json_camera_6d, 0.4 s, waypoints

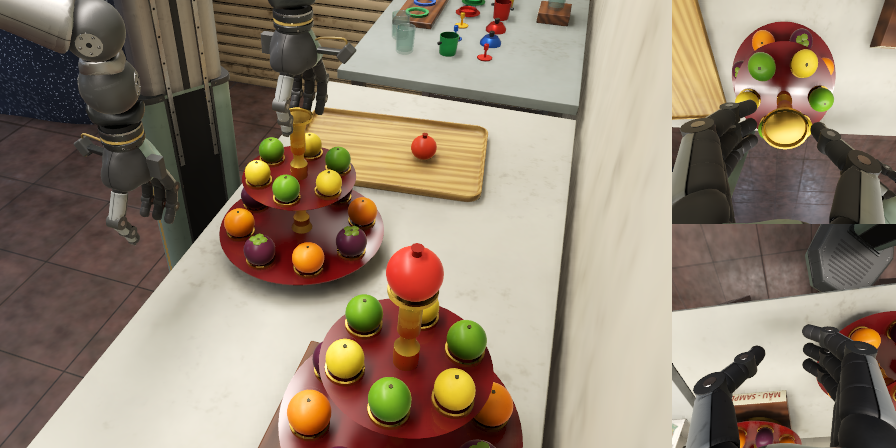R -296 -3 957, 0 77 64, 37 -59 72, 44, tips 0 -31 145, 23 29 146, 0 30 146, -23 29 146. L -64 -181 1018, 0 78 62, -36 58 -73, 63, tips 0 41 145, 23 -39 146, 0 -40 147, -23 -39 146. Base. Camera 1585, 0 -78 -63
{"right": {"position": [-0.296, -0.003, 0.957], "rotation": [-0.929, -0.235, 0.287, 0.371, -0.590, 0.717], "gripper": 0.044, "thumb": [0.000, -0.031, 0.145], "index": [0.023, 0.029, 0.146], "middle": [0.000, 0.030, 0.146], "ring": [-0.023, 0.029, 0.146]}, "left": {"position": [-0.064, -0.181, 1.018], "rotation": [0.934, 0.223, -0.279, -0.357, 0.584, -0.729], "gripper": 0.063, "thumb": [0.000, 0.041, 0.145], "index": [0.023, -0.039, 0.146], "middle": [0.000, -0.040, 0.147], "ring": [-0.023, -0.039, 0.146]}, "base": [0.000, 0.000, 0.000]}

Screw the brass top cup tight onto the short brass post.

{"right": {"position": [-0.297, -0.002, 0.956], "rotation": [-0.929, -0.236, 0.286, 0.371, -0.587, 0.720], "gripper": 0.044, "thumb": [0.000, -0.031, 0.145], "index": [0.023, 0.029, 0.146], "middle": [0.000, 0.031, 0.146], "ring": [-0.023, 0.029, 0.146]}, "left": {"position": [-0.063, -0.181, 1.017], "rotation": [0.861, -0.318, 0.397, 0.509, 0.538, -0.672], "gripper": 0.064, "thumb": [0.000, 0.041, 0.145], "index": [0.023, -0.040, 0.146], "middle": [0.000, -0.039, 0.147], "ring": [-0.023, -0.039, 0.146]}, "base": [0.000, 0.000, 0.000]}
